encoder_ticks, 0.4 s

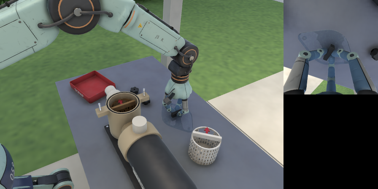R joints 2 54 62 0 53 -93, 614 -28 691, 0 -1 -100, -2 100 -1, 9, tips 0 -19 146, 7 7 143, -7 7 143. Torso joints 152. Base. Camera 242 -492 1248, 34 70 -63, 89 -45 -2
2074,2658,2758,2047,2648,986,9,0,-19,146,7,7,143,-7,7,143,152,0,0,2048

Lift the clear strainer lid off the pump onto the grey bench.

2074,2650,2761,2047,2654,987,33,0,-24,147,21,12,146,-20,12,146,152,0,0,2048
